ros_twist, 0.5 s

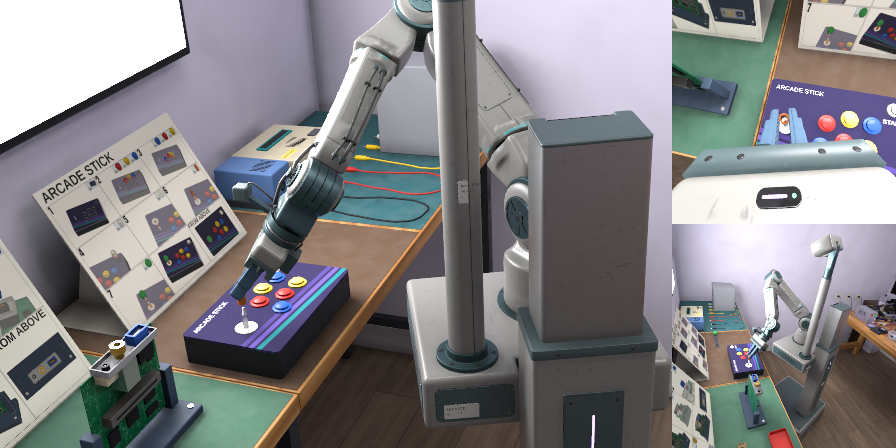R 98 488 131, 10 62 -78, 99 -16 0, 13. Base. Camera -1238 284 867, 90 3 -43, -1 -100 -9

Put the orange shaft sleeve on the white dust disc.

twist: {linear: {x: 0.000, y: -0.001, z: -0.022}, angular: {x: 0.00, y: 0.00, z: 0.00}}
gripper: {position: 0.009}
cmd_vel: {linear: {x: 0.000, y: 0.000}, angular: {z: 0.000}}
